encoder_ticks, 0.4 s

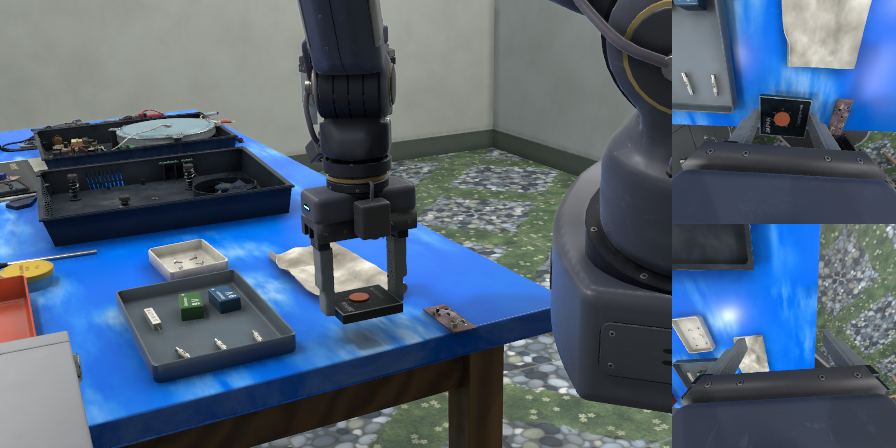R joints 4 43 -20 76 -6 56 26, 542 -372 177, 0 0 -100, -66 -75 0, 110. L joints -20 64 12 103 -55 36 33, 388 -22 45, 0 1 -100, -70 -71 0, 68. Torso joints 416. Camera 70 741 389, 39 -87 -30, -92 -40 -5
2096,2534,1816,2917,1978,2686,2343,110,1820,2774,2180,3225,1425,2457,2419,68,416

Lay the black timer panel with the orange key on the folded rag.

2096,2533,1816,2917,1978,2687,2344,110,1798,2853,2259,2994,1499,2617,2347,65,415
